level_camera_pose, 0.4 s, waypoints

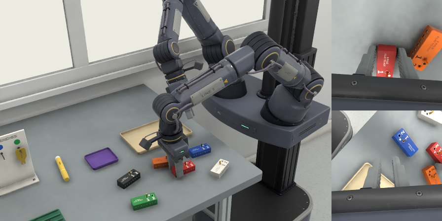R 64 685 1146, 34 87 -36, -19 -31 -93, 18. L 10 766 955, 9 99 5, -48 0 88, 36. Camera 784, -1 50 86, 100 3 0
R516671537534587464481469407018 L503692489509599505452500588036

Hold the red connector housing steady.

L503691489509599505452500588000
